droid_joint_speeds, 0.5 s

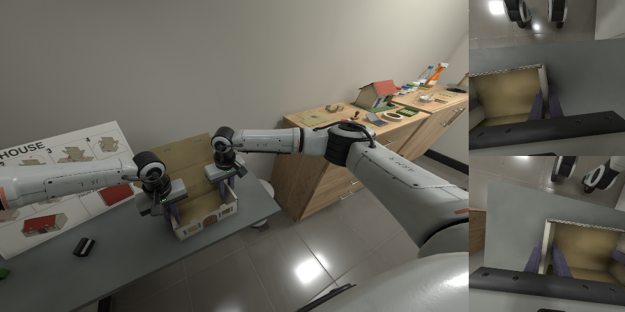R joints 80 28 -92 84 -98 82 -133, 509 -136 30, 0 1 -100, -15 99 1, 24. L joints 93 17 -114 85 -85 67 -104, 478 65 21, 0 0 -100, -15 99 0, 9. Torso joints 360. Base. Camera 148 -30 540, 72 -28 -64, -36 -93 0

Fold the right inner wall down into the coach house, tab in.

[0.02, 0.03, 0.01, 0.02, 0.01, 0.02, -0.02, 0.94, 0.00, 0.00, 0.00, 0.00, 0.00, 0.00, 0.00, 0.94, 0.000, 0.000, 0.000, 0.000]
